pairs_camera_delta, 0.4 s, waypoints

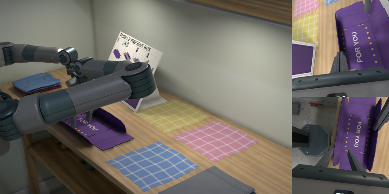R -262 97 1923, -15 81 57, 78 -26 56, 60. L -224 45 2126, 47 88 12, -76 47 -45, 2. Base. Camera 1754, -3 -91 -41

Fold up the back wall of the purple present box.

R: position x=+0 y=+0 z=+0 | L: position x=-6 y=+4 z=-4 rotation rx=+6.5 ry=+3.3 rz=-7.4 grip=-2
